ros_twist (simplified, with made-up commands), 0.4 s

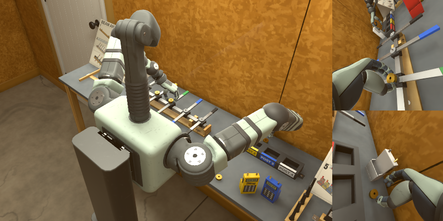R 645 -196 65, -6 8 -99, 76 65 1, 35, tips 12 15 104, 20 63 105, 6 63 105, -9 34 55. L 498 282 89, 0 0 -100, -54 84 0, 18, tips 11 -24 104, 21 -55 106, 5 -54 105, -9 -36 47. Base. Camera -374 -527 1031, 55 53 -65, 69 -73 -2

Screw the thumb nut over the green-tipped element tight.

right_twist: {linear: {x: 0.001, y: 0.000, z: -0.001}, angular: {x: 0.00, y: 0.00, z: 0.00}}
right_gripper: {position: 0.035}
right_thumb: {thumb_x: 0.000, thumb_y: 0.000, thumb_z: 0.000}
right_index: {index_x: 0.000, index_y: 0.000, index_z: 0.000}
right_middle: {middle_x: 0.000, middle_y: 0.000, middle_z: 0.000}
right_ring: {ring_x: 0.000, ring_y: 0.000, ring_z: 0.000}
left_twist: {linear: {x: 0.000, y: -0.003, z: 0.000}, angular: {x: -0.02, y: -0.01, z: -2.14}}
left_gripper: {position: 0.002}
left_thumb: {thumb_x: 0.003, thumb_y: 0.001, thumb_z: -0.001}
left_index: {index_x: 0.000, index_y: 0.000, index_z: 0.000}
left_middle: {middle_x: 0.000, middle_y: 0.000, middle_z: 0.000}
left_ring: {ring_x: 0.000, ring_y: 0.000, ring_z: 0.000}
cmd_vel: {linear: {x: 0.000, y: 0.000}, angular: {z: 0.000}}
